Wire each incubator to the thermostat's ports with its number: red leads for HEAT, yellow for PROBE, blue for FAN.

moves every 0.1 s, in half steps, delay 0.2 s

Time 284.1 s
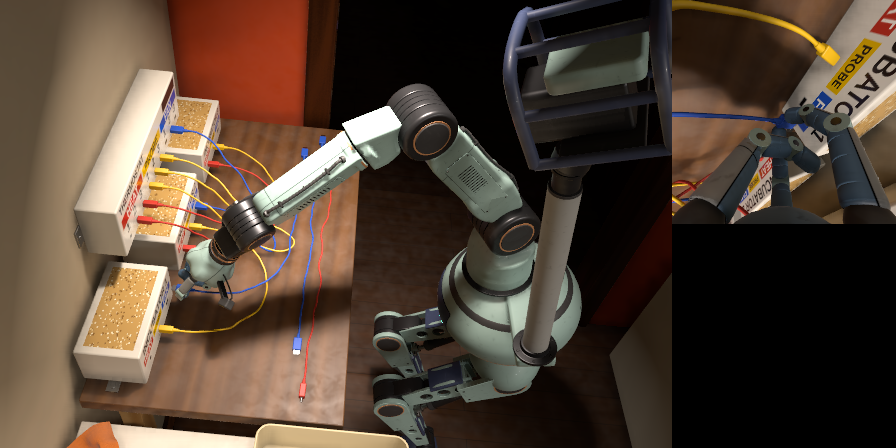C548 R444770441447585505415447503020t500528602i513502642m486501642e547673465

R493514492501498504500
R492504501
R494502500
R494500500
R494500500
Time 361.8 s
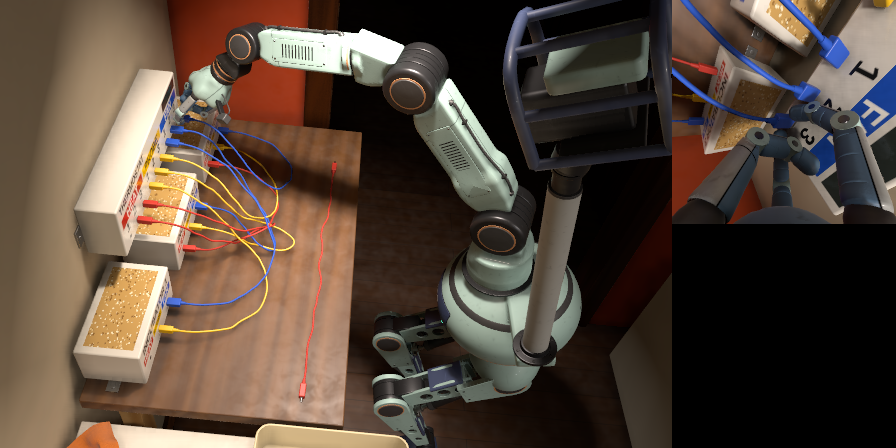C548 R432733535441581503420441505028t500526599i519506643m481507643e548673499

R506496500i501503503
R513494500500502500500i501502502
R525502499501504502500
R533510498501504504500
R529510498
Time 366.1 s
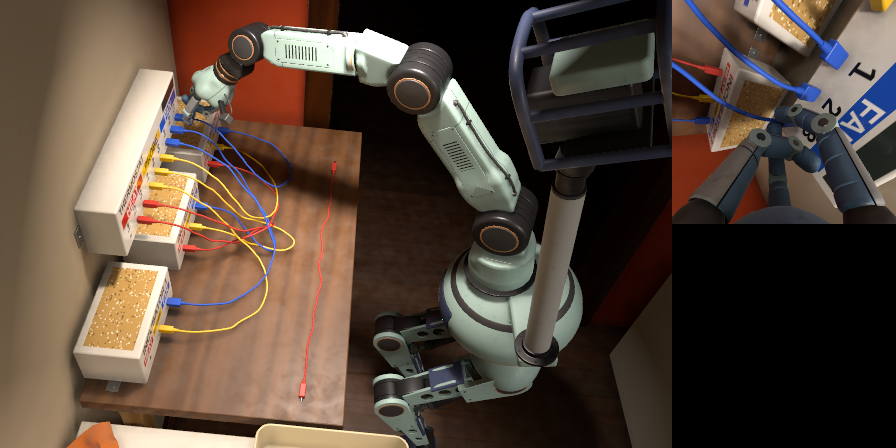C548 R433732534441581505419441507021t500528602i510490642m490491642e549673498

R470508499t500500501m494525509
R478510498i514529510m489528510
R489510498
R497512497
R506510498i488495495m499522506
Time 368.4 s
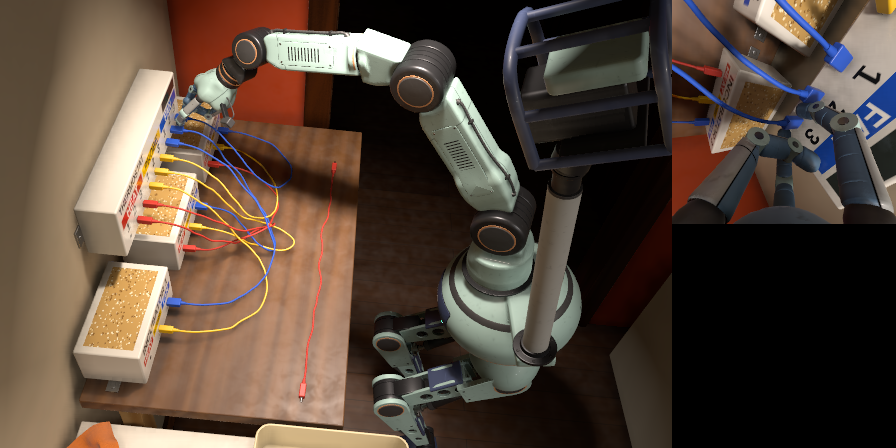C548 R434734534440579506421439507032t500528603i522511648m482510649e551670497

Ri498500499m500500499
Rm499500499
Rm499500499
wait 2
R509484501
R520470497
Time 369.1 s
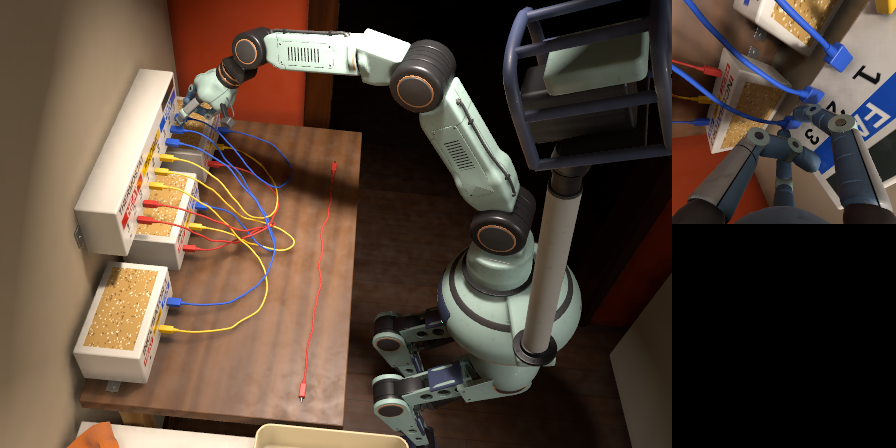C548 R434734534440579506421439507030t500528603i518510647m482510647e551670497

R539470479500494500500
R554480461500486500500
R564496442499478498500
R569512427500472496500
R569520421500470496500
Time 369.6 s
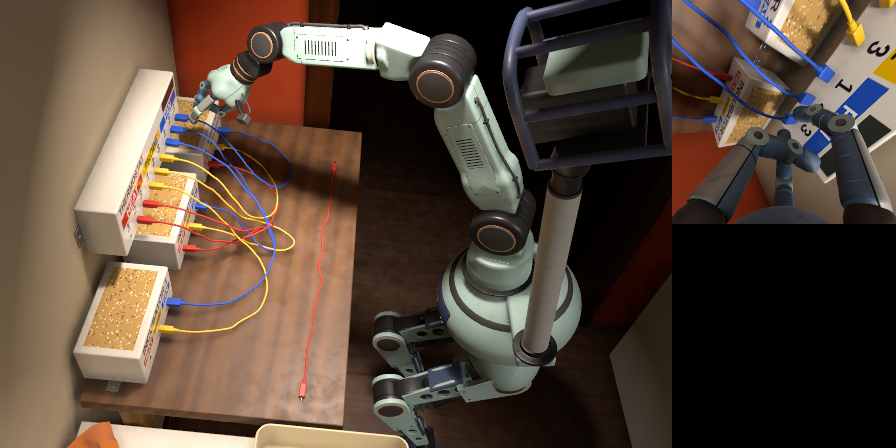C548 R446728526439579500421439499030t500528602i518510647m482510647e562663492

R565520418499468496500
R561518413499468496500
R556516409501468497500
R550512405501468497500
R543508403499470496500
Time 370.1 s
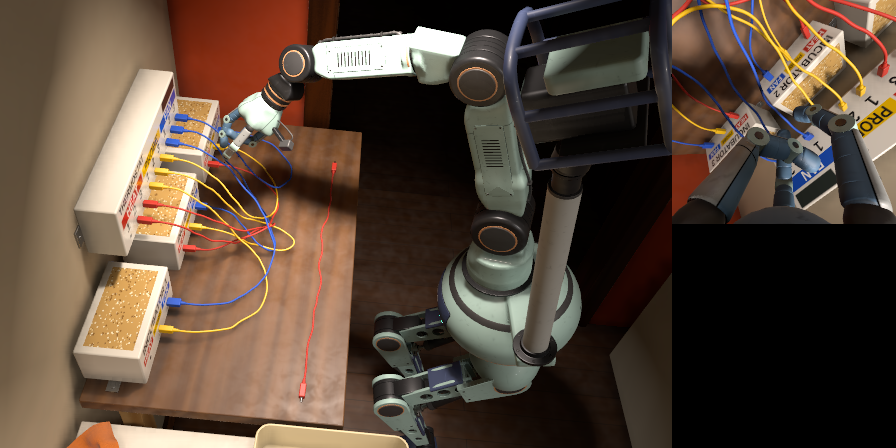C548 R463733503444581484423441476030t500528602i518510647m482510647e577656485

R537506401500470496500
R534504397500470496500
R532504396500468496500
R530502397499468498500
R530502397499470498500
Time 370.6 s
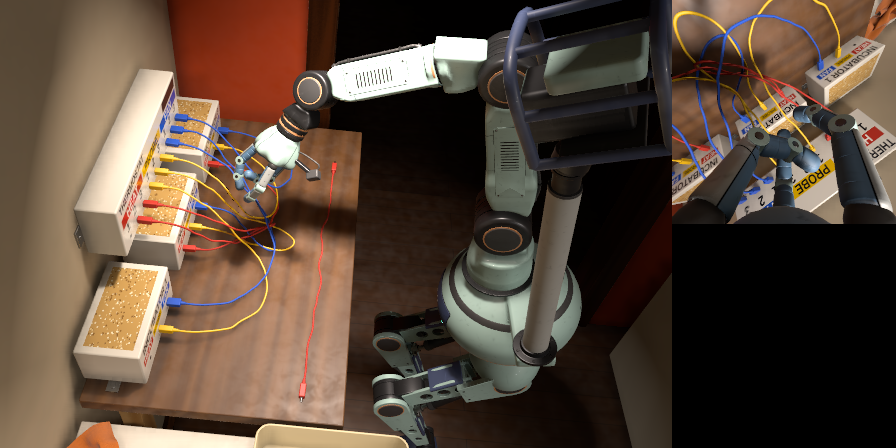C548 R474735475453583470431444454030t500528602i518510647m482510647e585654481

R532502396501470497500
R534504396501470497500
R532504398501470497500
R530508399501470497500
R530516399499468498500
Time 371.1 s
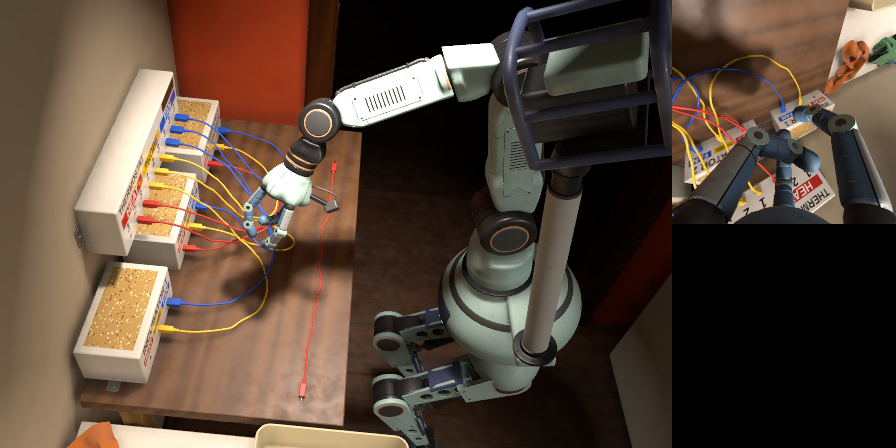C548 R484736446464584460446446436030t500528603i518510647m482510647e587653481

R532528403499468498500
R533540405501468497500
R533552411501468497500
R531562418501468497500
R531568424502470499500
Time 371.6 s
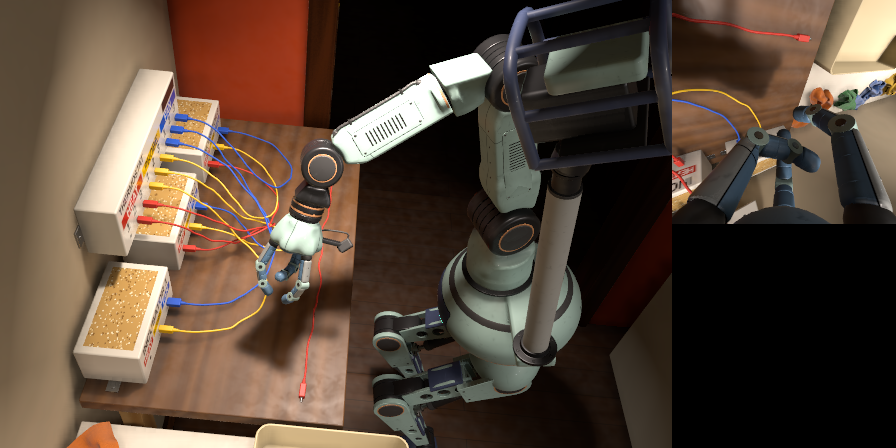C548 R493745420479586453466448421030t500528602i518510647m482510647e580655478

R531572429500470500500
R530576433500470500500
R525574441502476499500
R515562465500486500500
R506546487
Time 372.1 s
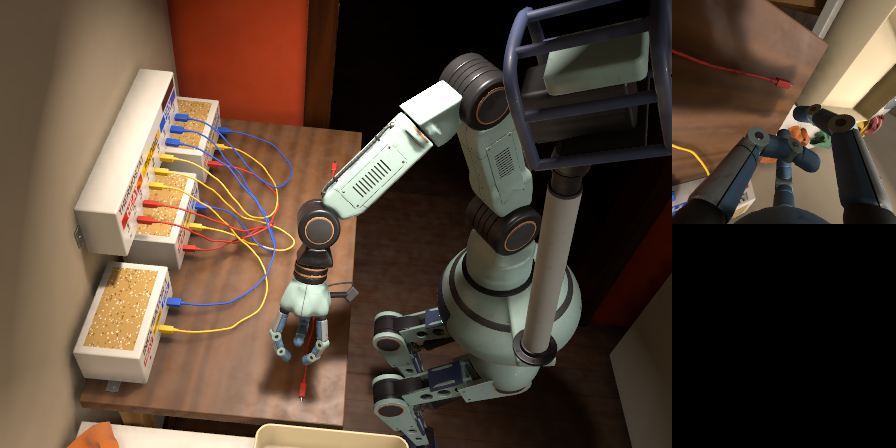C548 R502765401493587451488450414030t500528602i518510647m482510647e567660470

R500524500
R501506502500500500500
hold
R500500500
hold
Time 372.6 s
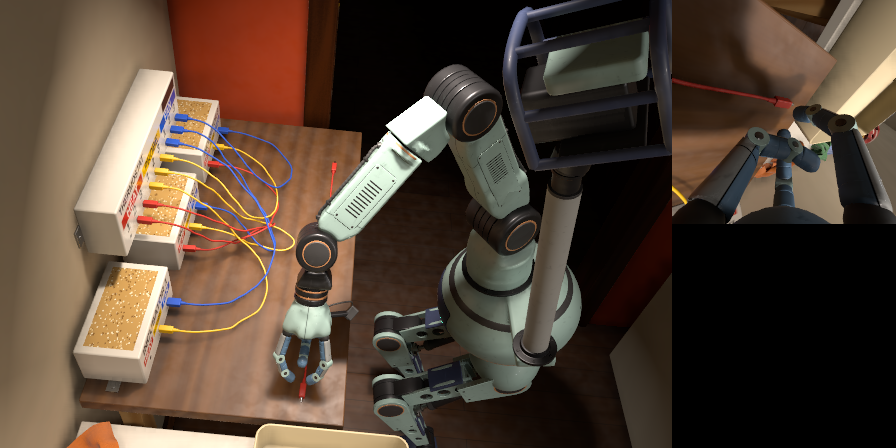C548 R503771399494586450491450414030t500528602i518510647m482510647e564662468

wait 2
R502512499
R506526498
R506532498
R504530500499500498500
R503524501
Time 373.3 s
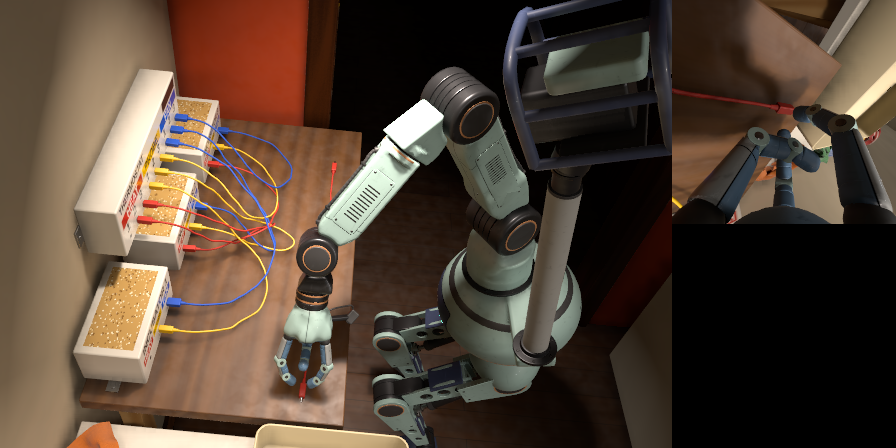C548 R504775399494587450491450414030t500528603i518510647m482510647e562663466

R500516500
R500508500
R500502500
hold
hold
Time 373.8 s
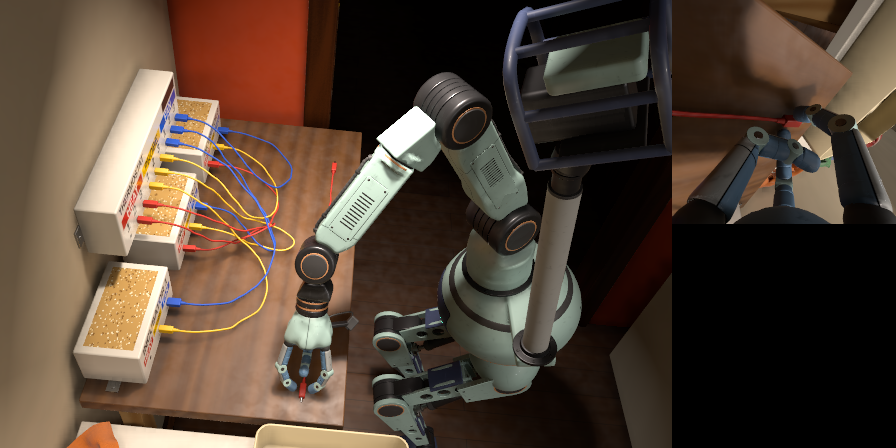C548 R504779399495586450490450414030t500528603i518510647m482510647e560665465

Ri492495500m509495500
Ri480488488m521488488
Ri479488487m521488487
Ri479489486m521489486
Ri478495485m522494485
Ri476498485m525499485
Ri476500485
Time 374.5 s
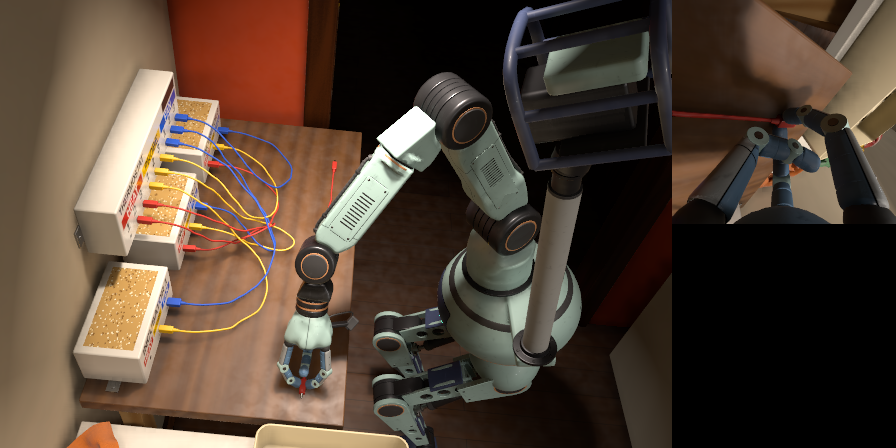C548 R504779399495586450490450414017t500528603i511500643m489500643e560665465

Rt500500499
hold
hold
hold
hold
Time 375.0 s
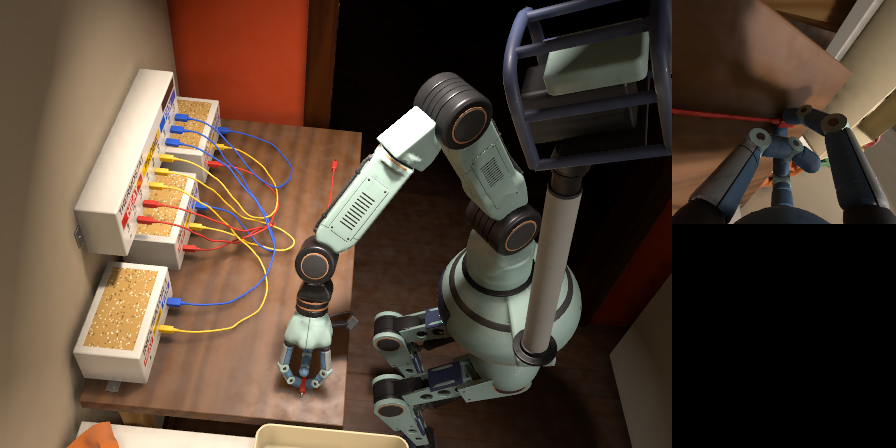C548 R504779399495586450490450414017t500528602i511501642m490500643e560665465

R500486500
R500470500
R498456501
R492446501500502500500
R480440503500514500500
R468438506502528499500
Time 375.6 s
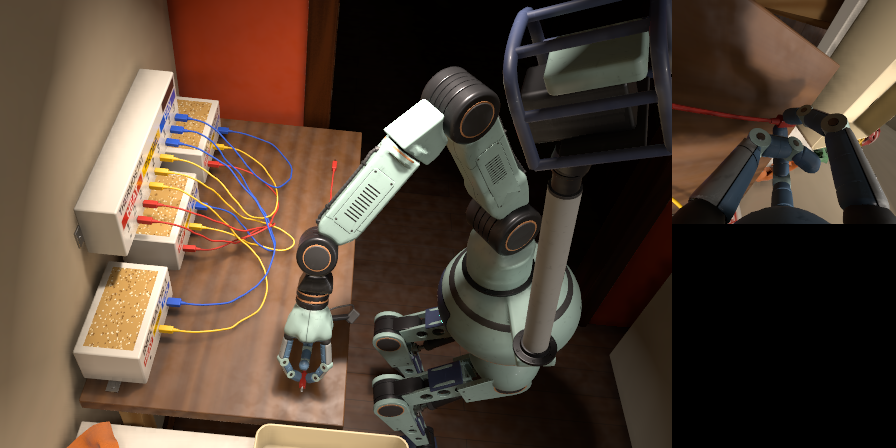C548 R503770399494586450490450414017t500528602i511501642m490500643e564662468

R458438507502536499500
R453440507500538500500
R452440507500538500500
R453440507500538500500
R452440507500540500500
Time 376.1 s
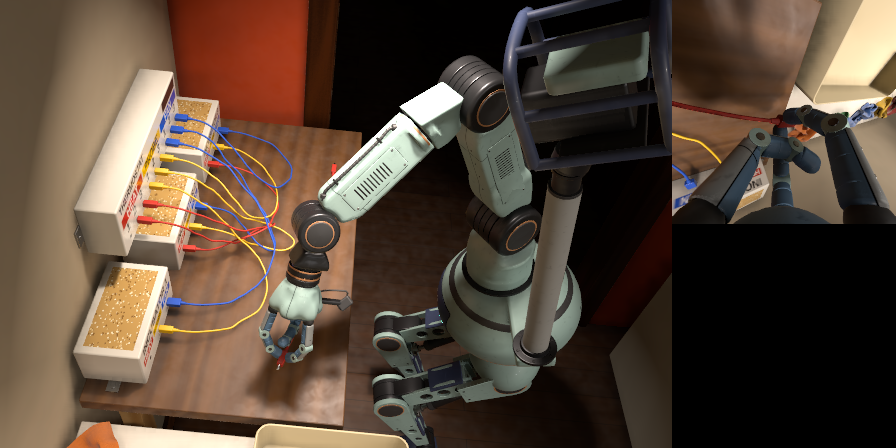C548 R491754401479587455463450421017t500528602i511501642m490500643e570659471

R452442507500540500500
R448450509500540500500
R445460512500538500500
R439472519500538500500
R436482522501538502500
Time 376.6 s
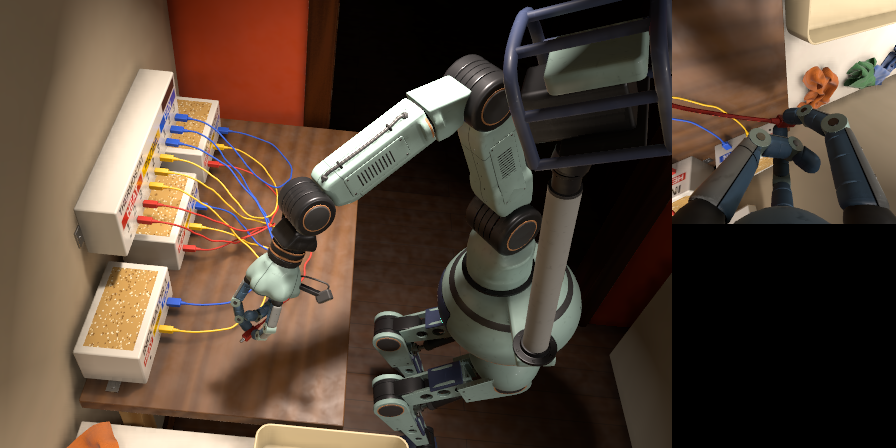C548 R477739404465587465437450440017t500528602i511501642m490500643e569659470

R434496525501540502500
R436508524500540500500
R446524520500540500500
R457538516501538502500
R467552510501538502500
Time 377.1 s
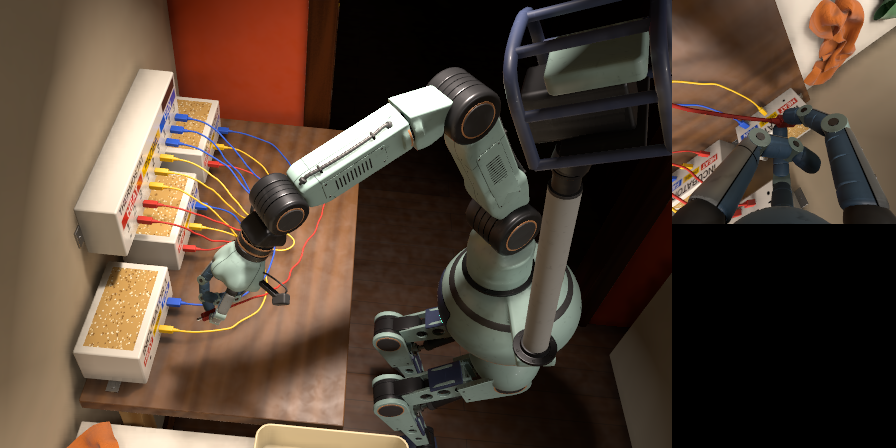C548 R460739410455587480420451466017t500528601i511501642m490500643e561664465

R476564505500538500500
R481574501500540500500
R481576501500538500500
R474566503500532500500
R464554507501524502500
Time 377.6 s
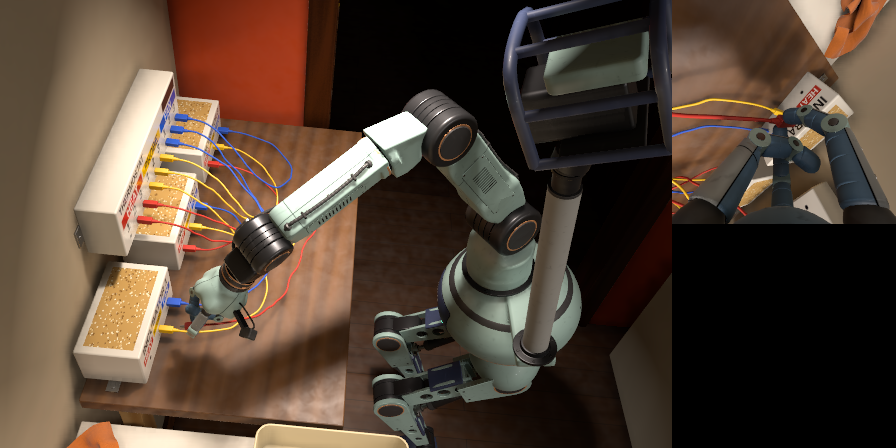C548 R452757412451587498413451496017t500528602i511501642m490500643e552672458

R459536509501514502500
R459516509
R475506507
R493502503500500500500
hold
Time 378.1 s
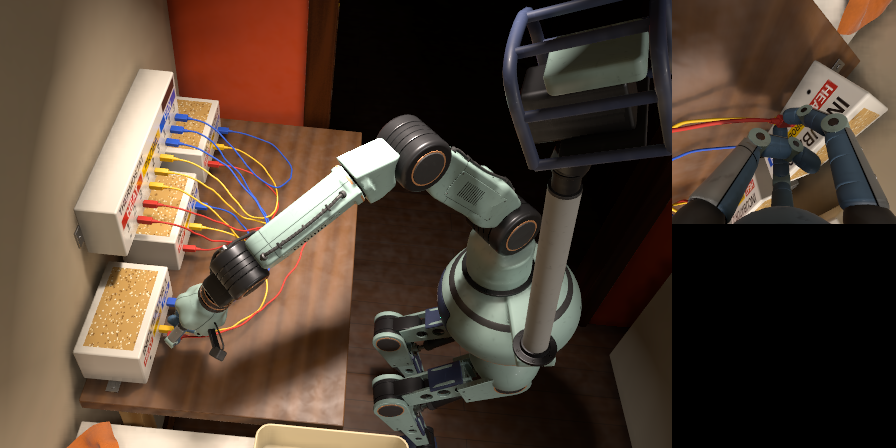C548 R443765414450587504413450506017t500528601i511501642m490501643e544680454

R499498498
hold
hold
hold
hold
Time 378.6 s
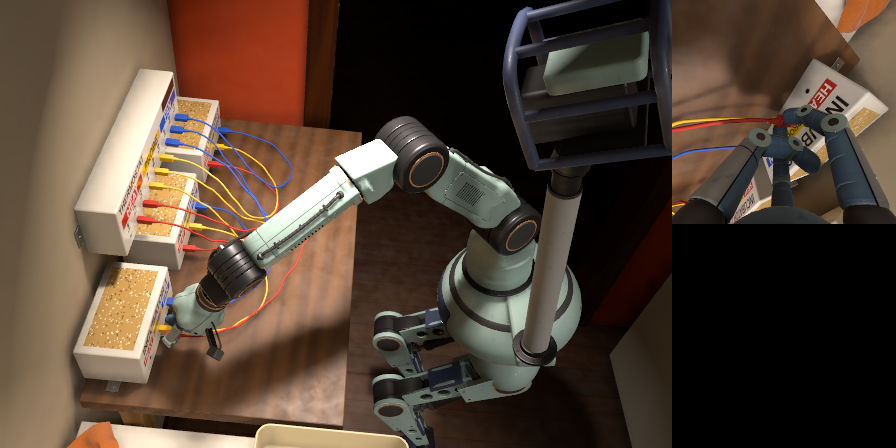C548 R443765414450587504413450506017t500528602i511501642m490501643e544680454

R499506492499500503500
R496514484500500504500
R495522476502500506500
R493524471500500506500
R491526471500500506500
R493524475500500506500
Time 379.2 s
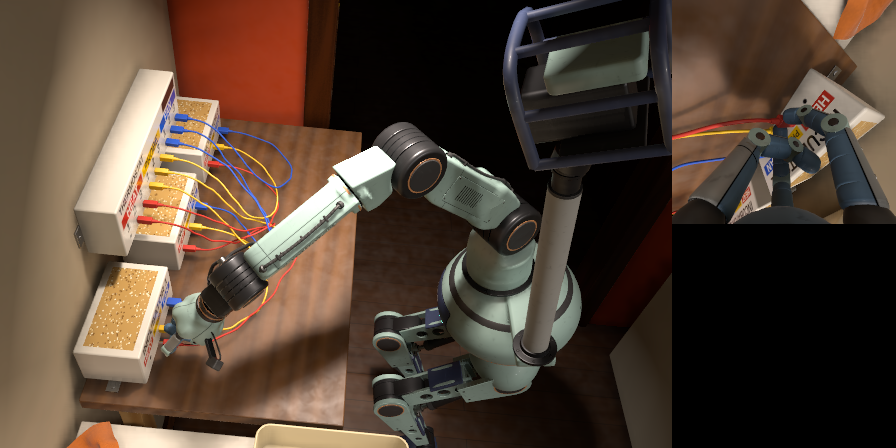C548 R442769409447585504415447506017t500528602i511501642m490501643e542683451

R494518483500500504500
R492508495
R492502501
R493500503
R494500500
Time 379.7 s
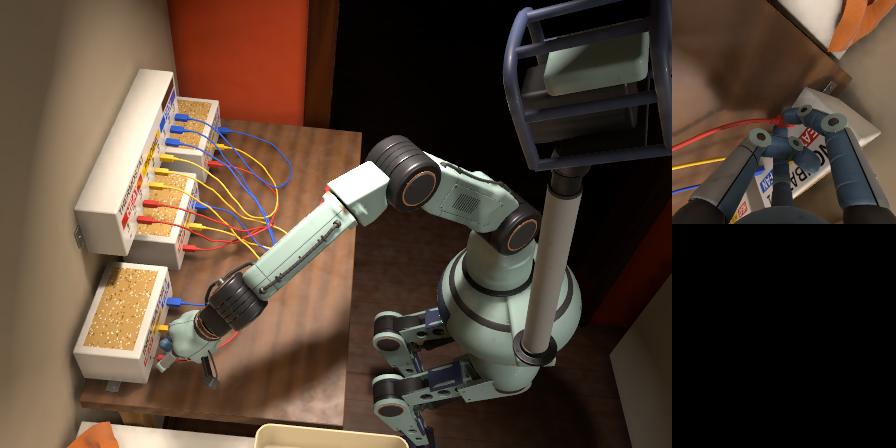C548 R440773406445583504417444506017t500528602i511501642m490501643e540686448

R494500500
R492500501
R492500501
hold
hold
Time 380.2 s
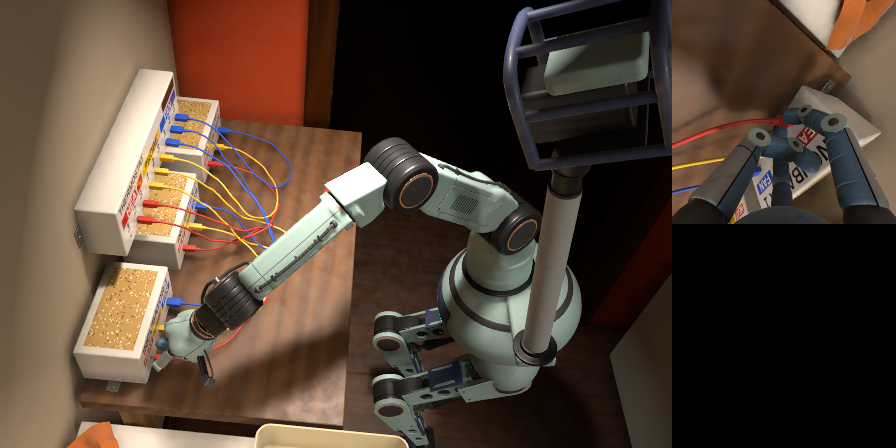C548 R438773406445583504417444506017t500528601i511501642m490500642e539687448

hold
hold
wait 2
R494500500501498504500
R492502501502496506500
R488502502500498504500
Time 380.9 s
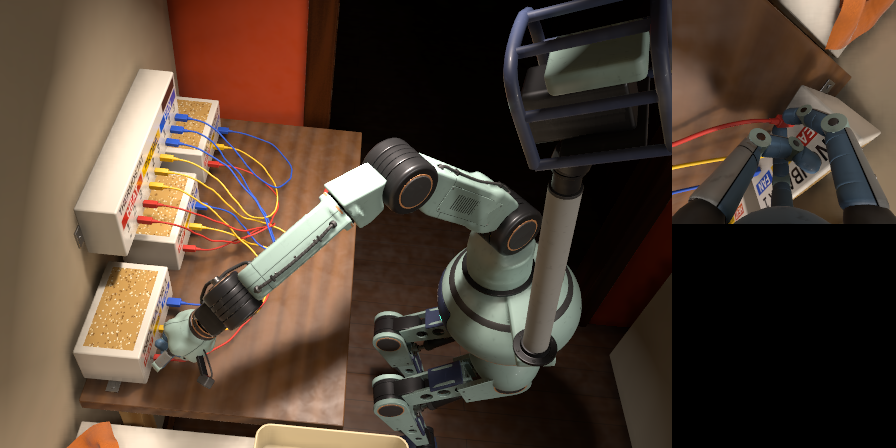C548 R438773406444583504418444505017t500528602i511500642m490500642e539687448

R484500504
R482500503
R481502501
R484502502
hold
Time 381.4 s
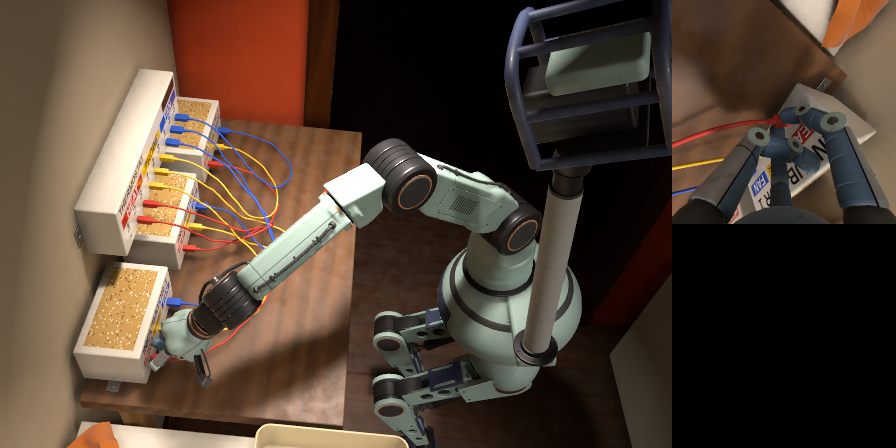C548 R435773406442582503419442505018t500528602i511497641m490497641e539688448

hold
hold
R498502501
R506502500
hold
R502502499
